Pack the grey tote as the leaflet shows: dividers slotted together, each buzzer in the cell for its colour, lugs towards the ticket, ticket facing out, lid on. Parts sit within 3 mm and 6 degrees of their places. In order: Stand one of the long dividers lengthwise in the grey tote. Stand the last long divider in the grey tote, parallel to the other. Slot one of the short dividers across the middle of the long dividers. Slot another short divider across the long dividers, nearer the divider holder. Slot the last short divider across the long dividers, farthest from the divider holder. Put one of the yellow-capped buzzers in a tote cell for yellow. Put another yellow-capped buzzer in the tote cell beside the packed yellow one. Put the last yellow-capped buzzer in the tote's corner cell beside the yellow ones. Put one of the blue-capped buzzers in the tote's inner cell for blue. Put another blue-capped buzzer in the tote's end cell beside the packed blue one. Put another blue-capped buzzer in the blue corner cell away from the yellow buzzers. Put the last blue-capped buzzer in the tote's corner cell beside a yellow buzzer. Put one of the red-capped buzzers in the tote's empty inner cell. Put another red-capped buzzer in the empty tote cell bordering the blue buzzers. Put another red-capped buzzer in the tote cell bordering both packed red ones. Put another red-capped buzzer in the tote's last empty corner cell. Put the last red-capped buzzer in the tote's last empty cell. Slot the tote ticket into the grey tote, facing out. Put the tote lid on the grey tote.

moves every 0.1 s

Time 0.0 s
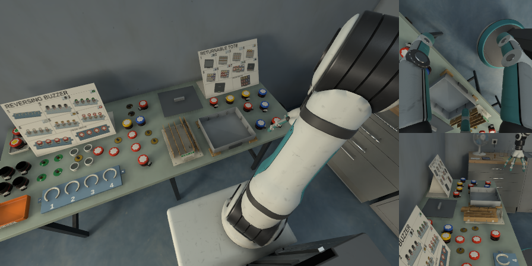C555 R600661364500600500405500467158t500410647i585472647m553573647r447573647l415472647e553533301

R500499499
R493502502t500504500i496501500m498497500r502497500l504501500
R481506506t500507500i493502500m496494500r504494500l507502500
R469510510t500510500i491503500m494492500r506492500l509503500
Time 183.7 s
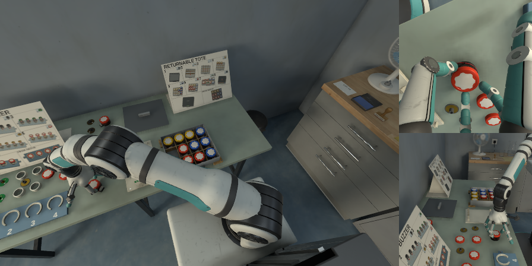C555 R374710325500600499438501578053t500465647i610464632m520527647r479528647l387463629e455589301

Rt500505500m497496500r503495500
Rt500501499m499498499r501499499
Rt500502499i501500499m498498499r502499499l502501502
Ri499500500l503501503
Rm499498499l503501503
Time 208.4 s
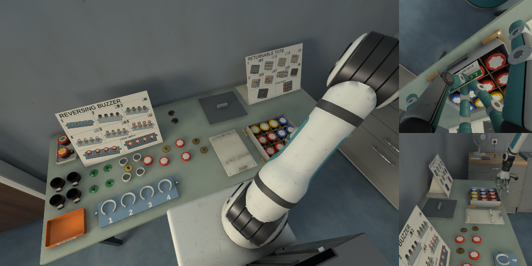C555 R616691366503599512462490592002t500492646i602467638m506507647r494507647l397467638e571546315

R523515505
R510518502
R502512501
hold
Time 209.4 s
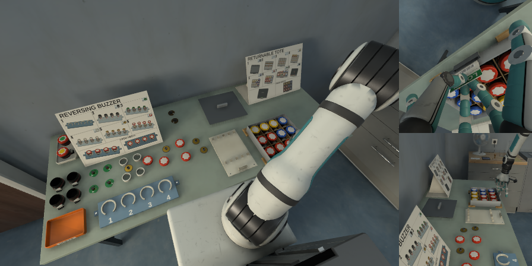C555 R621697367504599513462489592002t500492646i602467638m506507647r494507647l397467638e577551318

R498499499
hold
hold
hold
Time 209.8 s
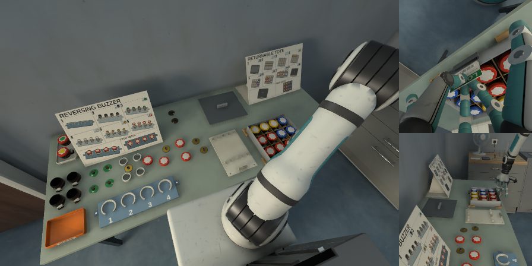C555 R621697367504599513462489592002t500492646i602467638m506507647r494507647l397467638e577551318

R500500500498500499500
R500502501497500497500
R499503501498500497500
R498503500499500499500
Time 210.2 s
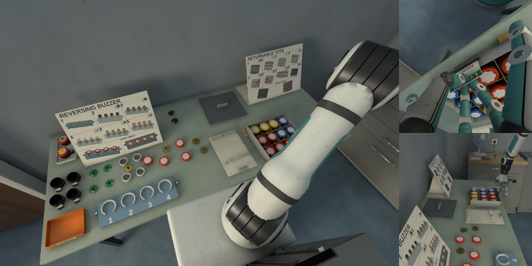C555 R621698367507599510462493592002t500492646i602467638m506507647r494507647l397467638e577552319

R497503499
R497502498
hold
hold
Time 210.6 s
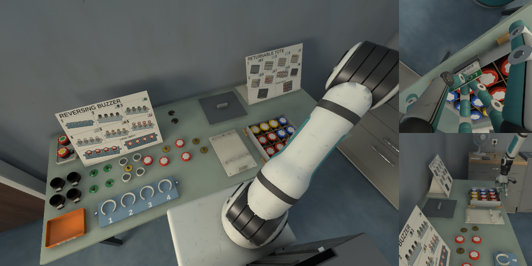C555 R620699367507599510462493592002t500492646i602467638m506507647r494507647l397467638e577552320

R500500500499500501500
R501502500499500503500
R502502500499500504500
R503502501498500505500
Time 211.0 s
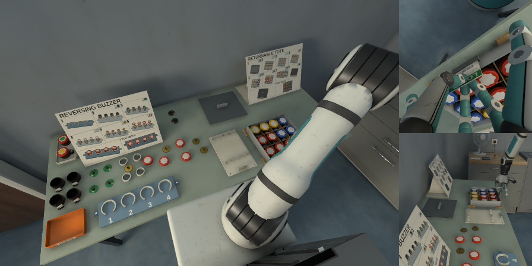C555 R621700367502600508462493592002t500492646i602467638m506507647r494507647l397467638e578554321

R502502501499500504500
R502502500499500502500
hold
hold
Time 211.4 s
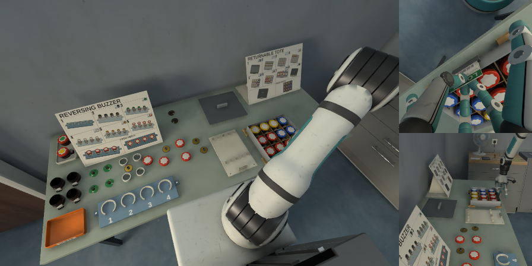C555 R621701367499600506463494593002t500492646i602467638m506507647r494507647l397467638e580556321

hold
R499501499
R499504500499500499500
R499505500498500499500
R499504500498500499500m497498498r503498498l497499498
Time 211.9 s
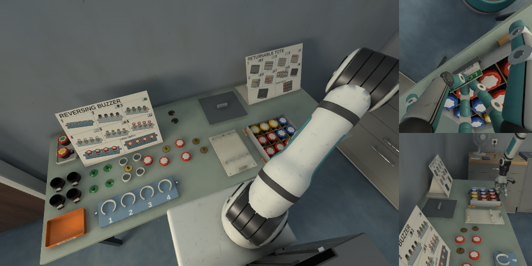C555 R621703367500600505463495593002t500492646i602467638m506507647r494507647l397467638e580557323

Rt500501500m499499500r501499500l499500499
Rt500499500m500501500r500501500l501500500
Rl501500501
Rt500499499m501501499r500501499
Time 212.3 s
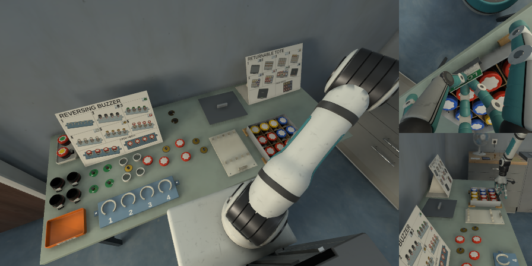C555 R621704368500600504463497593004t500491646i602467638m507508647r493508647l397467638e580557323

Rt500499500r499501500
Rt500497500m502502500r498503500
Rt500496500i503499498m502503500l498499498
Ri507498495m501503500l494498495
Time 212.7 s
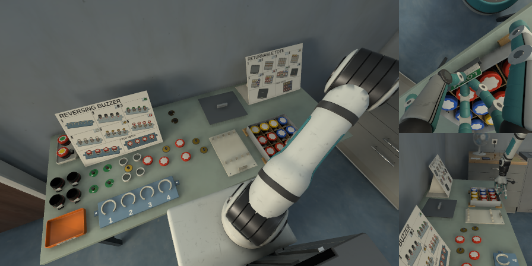C555 R621704367500600504463497593009t500488646i602467638m509510647r491510647l397466638e580557323

Ri508497494m500502500r500501500l492498494
Rt500499501i507498494l493498494
Ri505498496l496499496
Rl497499497
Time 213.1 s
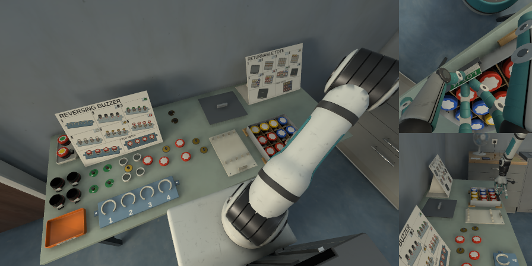C555 R621704367500600504463497593012t500486647i612464630m509511647r491511647l391465632e580557323

Rl496499496
Rl497499497
R499497499l496499496
R498486500
R495476503
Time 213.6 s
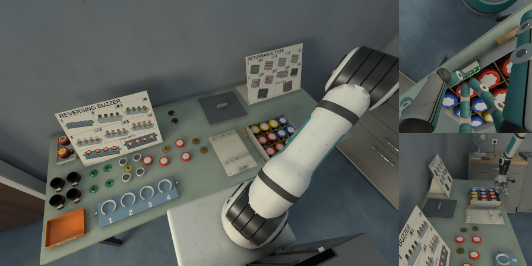C555 R621700368500600504463496593012t500486647i612463630m509511647r491511647l390465632e579556322

R484477515l498499497
R473485528499501500500t500499500m500501500r500501500
R467493536t500495500m502504500r498504500
R464497539t500492500m504506500r496507500l498499498
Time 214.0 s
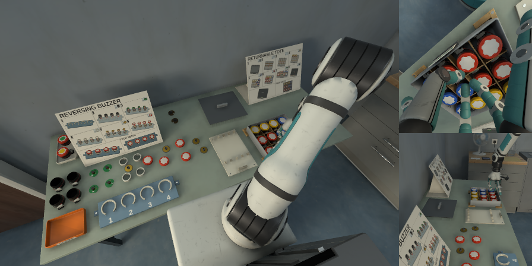C555 R609694381501600503464498593017t500483647i612463630m509513647r490513647l391465633e572553325

R464499538t500490500m506508500r494508500l498499498
R464499538500501501500
R464499538
R464500538t500499500r499502500l496499496
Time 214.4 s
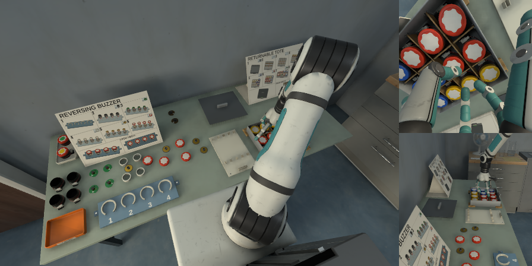C555 R593695398500600502465498593034t500475647i612463630m514520647r485520647l392465633e564556334

R464499538500501500500
R464499538
R465499538
R465499537500501501500
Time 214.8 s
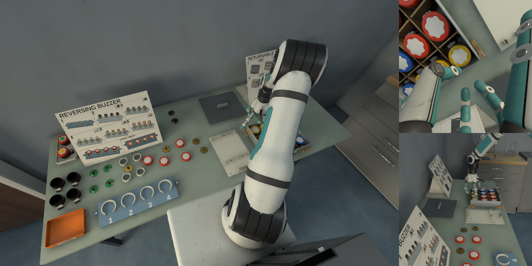C555 R577695415500600501466499594034t500475647i612463630m515520647r485520647l392465633e556562342

R464499537
R464499538
R464499538
R464499538500501500500
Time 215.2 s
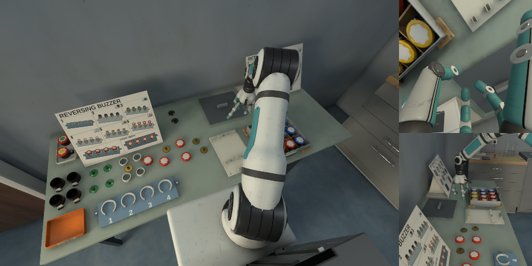C555 R561695433500600501467499594034t500475647i612463630m515520647r485520647l392465633e549570350

R465499538
R465499538
R465499538500501500500
R465501537
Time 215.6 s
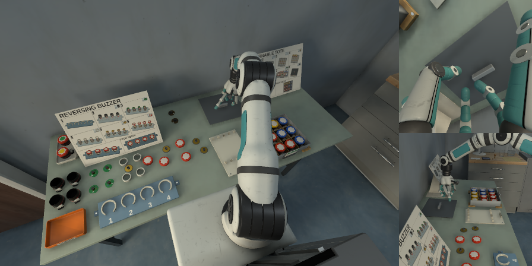C555 R546695450500600499468501595034t500475647i612463630m515520647r485520647l392465633e541585358

R470511531
R478521523
R488525513
R497522504
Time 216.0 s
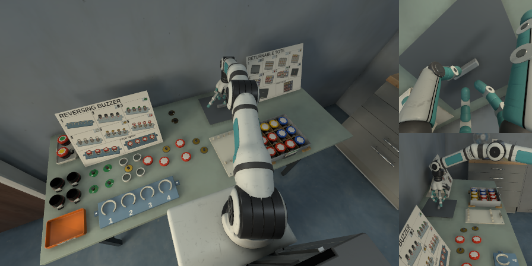C555 R538704458500600499468501595034t500475647i612463630m515520647r485520647l392465633e536605362

R500512499
hold
R500499499
hold
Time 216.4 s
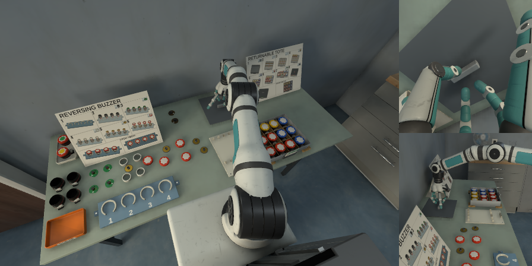C555 R538706459500600500468500595034t500475647i612463630m515520647r485520647l392465633e536607363

hold
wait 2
R501499498
hold
hold
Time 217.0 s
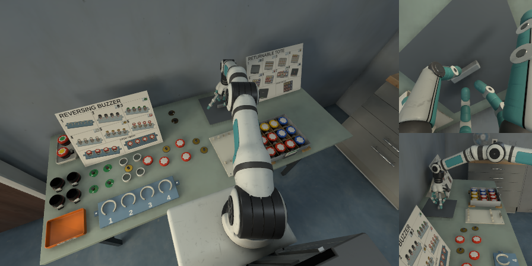C555 R538706459500600500468500595034t500475647i612463630m515520647r485520647l392465633e536607363

hold
R501506498
R500514498
R500517498500501501500
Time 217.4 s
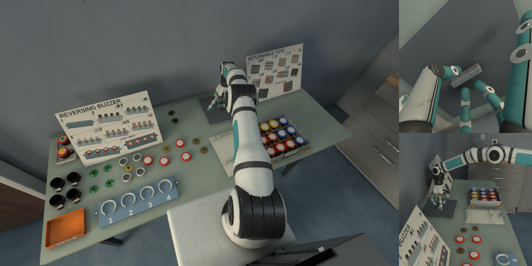C555 R538710458500600500468500595034t500475647i612463630m515520647r485520647l392465633e536609363

R500514499
R501508499500500500500
R500501499
hold
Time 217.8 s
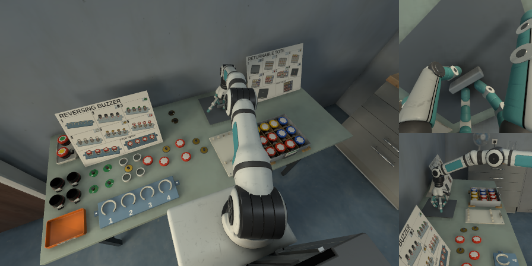C555 R538714458500600500469500595034t500475647i612463630m515520647r485520647l392465633e536614363

Rt500502500m499498500r501498500l495498496
Rt500506500m497496500r503495500
Rt500509500m495493500r505493500
Rt500511500m494491500r507491500
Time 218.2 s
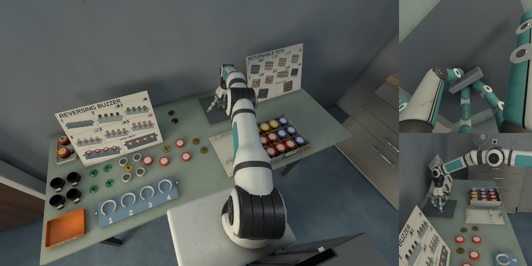C555 R538713458500600500469500595022t500482647i612463630m512516647r489515647l388463630e536613363

Rt500506500m497495500r504495500
Rt500505499m496495499r504495499
Rt500503498m498497498r502497498
Rt500507496i498501502m496495497r504494496l504502504
Rt500508495i494502505m497495496l506502505
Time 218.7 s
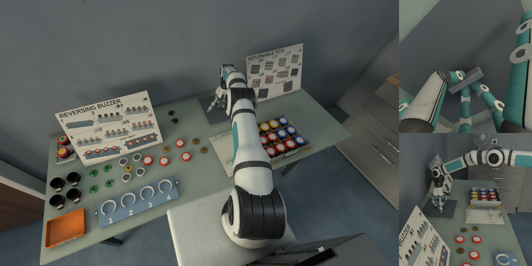C555 R538714458500600500469500595013t500486647i611464631m509512647r492512647l389464631e536613363

Ri494502505l506502505
Rt500507496i494502505l506502505
Ri494502505r503494497l506502505
Ri494502505l506502505
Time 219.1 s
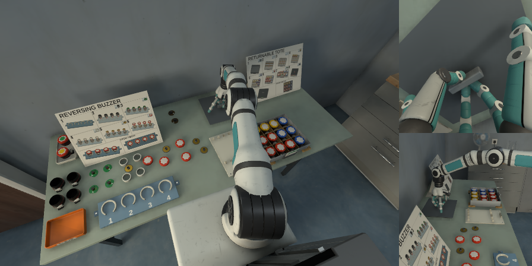C555 R538714458500600500469500595013t500486646i604466637m509512646r492512647l396466637e536613363

R500496499i494502504l506502504
R500486499i495502503m498495498l506502504
R500473498
R501461497i495502503l505502503
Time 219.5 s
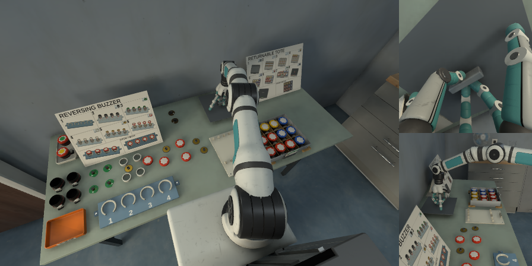C555 R538706458500600500469500595013t500486646i598468641m509512647r492512647l403468641e536608363

R504458493i494502503r502493496
R511470482
R518484471i496501502l503501501
R523492463i496501502
